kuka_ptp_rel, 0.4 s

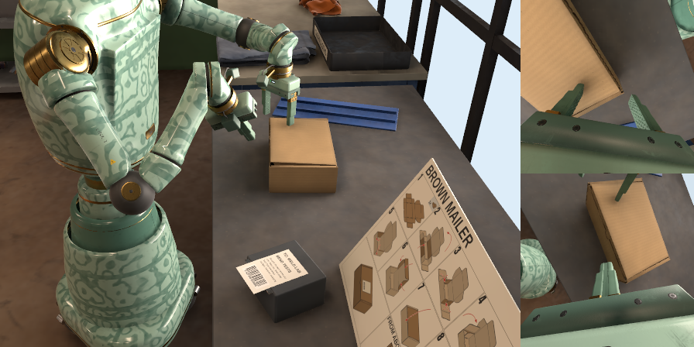R joints 45 24 -40 129 88 -122 9, 447 -60 134, 35 42 -84, 92 5 40, 0. L joints 71 30 -62 104 118 -135 -8, 480 132 95, 0 -1 -100, -84 54 0, 81. Torso joints 280. Base. Camera 736 -1193 794, -19 81 -55, 97 23 0

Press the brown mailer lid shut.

R: PTP_REL {A1 0.07, A2 2.93, A3 2.02, A4 1.63, A5 3.10, A6 0.08, A7 -0.13}
L: PTP_REL {A1 -1.31, A2 -0.46, A3 0.29, A4 -0.67, A5 -1.87, A6 0.60, A7 -1.14}
